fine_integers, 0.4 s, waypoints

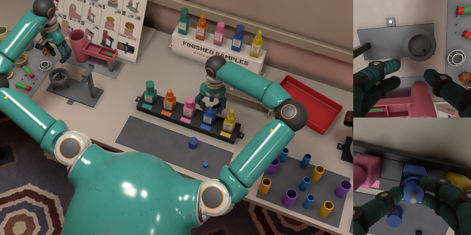R 485 -100 104, -1 1 -100, 22 -98 -1, 19, tips 0 -19 145, 12 16 146, -12 18 147. L 456 482 183, 0 0 -100, 17 99 0, 28, tips 0 23 146, 12 -22 147, -12 -22 146. Base. Camera -477 -301 1520, 52 18 -84, 35 -94 2
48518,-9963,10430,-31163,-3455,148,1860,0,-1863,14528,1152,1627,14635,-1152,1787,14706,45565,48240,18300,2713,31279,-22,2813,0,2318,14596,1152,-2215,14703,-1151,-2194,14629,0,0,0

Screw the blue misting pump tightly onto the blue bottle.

48519,-9875,10302,-31078,4425,164,2049,0,-2052,14534,1152,1785,14645,-1151,1960,14709,45493,48267,18389,2715,31279,-23,2904,0,2320,14591,1152,-2180,14703,-1152,-2204,14624,-32,-47,-1
